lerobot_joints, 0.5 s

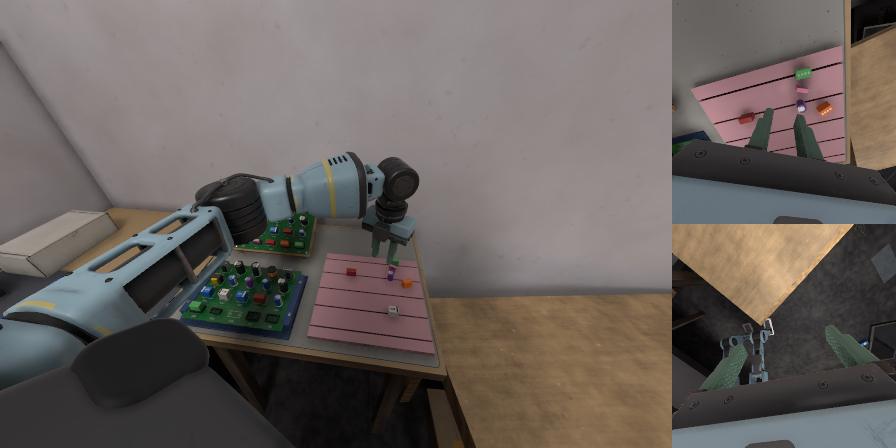R joints 131 80 -74 130 -69 110 -127, 341 -363 218, 0 0 -100, 0 -100 0, 110. L joints 114 26 -82 73 85 -94 43, 609 165 74, -1 0 -100, -7 -100 0, 30. Torso joints 386. Base. Head 32 36. Camera 196 46 472, 69 43 -59, 53 -85 0
{"right_j1.pos": 131.5, "right_j2.pos": 80.3, "right_j3.pos": -74.5, "right_j4.pos": 129.7, "right_j5.pos": -69.3, "right_j6.pos": 110.1, "right_j7.pos": -126.6, "right_grip.pos": 100, "left_j1.pos": 113.8, "left_j2.pos": 25.6, "left_j3.pos": -82.4, "left_j4.pos": 73.0, "left_j5.pos": 84.6, "left_j6.pos": -94.4, "left_j7.pos": 43.2, "left_grip.pos": 27, "t1.pos": 386.0, "forward.pos": 0.0, "left.pos": 0.0, "turn_left.pos": 0.0, "pan.pos": 32.0, "tilt.pos": 36.1}

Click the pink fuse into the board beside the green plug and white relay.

{"right_j1.pos": 131.4, "right_j2.pos": 80.3, "right_j3.pos": -74.5, "right_j4.pos": 129.6, "right_j5.pos": -69.3, "right_j6.pos": 110.0, "right_j7.pos": -126.7, "right_grip.pos": 100, "left_j1.pos": 111.8, "left_j2.pos": 17.9, "left_j3.pos": -83.0, "left_j4.pos": 61.2, "left_j5.pos": 82.1, "left_j6.pos": -91.6, "left_j7.pos": 43.8, "left_grip.pos": 27, "t1.pos": 386.0, "forward.pos": -0.2, "left.pos": -0.1, "turn_left.pos": 0.0, "pan.pos": 31.9, "tilt.pos": 36.1}
